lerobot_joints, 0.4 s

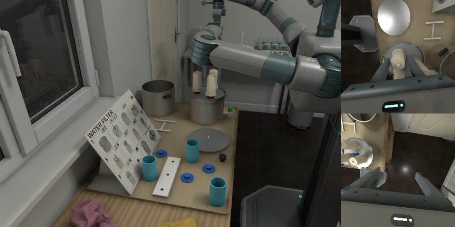R joints 130 65 -108 98 -71 106 -147, 525 -471 404, 0 0 -100, 0 -100 0, 128. L joints 100 1 -89 95 -80 90 10, 506 -128 256, 0 1 -100, 99 11 1, 60. Torso joints 701. Base. Camera 362 1202 790, 24 -84 -48, -97 -25 -3
{"right_j1.pos": 130.3, "right_j2.pos": 65.3, "right_j3.pos": -108.2, "right_j4.pos": 98.1, "right_j5.pos": -71.1, "right_j6.pos": 106.1, "right_j7.pos": -147.2, "right_grip.pos": 100, "left_j1.pos": 100.1, "left_j2.pos": 0.6, "left_j3.pos": -89.4, "left_j4.pos": 94.6, "left_j5.pos": -80.3, "left_j6.pos": 90.2, "left_j7.pos": 10.1, "left_grip.pos": 47, "t1.pos": 700.7, "forward.pos": 0.0, "left.pos": 0.0, "turn_left.pos": 0.0}

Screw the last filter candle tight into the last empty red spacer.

{"right_j1.pos": 130.3, "right_j2.pos": 65.4, "right_j3.pos": -108.2, "right_j4.pos": 98.1, "right_j5.pos": -71.1, "right_j6.pos": 106.1, "right_j7.pos": -147.2, "right_grip.pos": 100, "left_j1.pos": 102.8, "left_j2.pos": 0.7, "left_j3.pos": -92.6, "left_j4.pos": 94.8, "left_j5.pos": -78.0, "left_j6.pos": 86.6, "left_j7.pos": 70.1, "left_grip.pos": 47, "t1.pos": 700.7, "forward.pos": 0.0, "left.pos": 0.0, "turn_left.pos": 0.0}
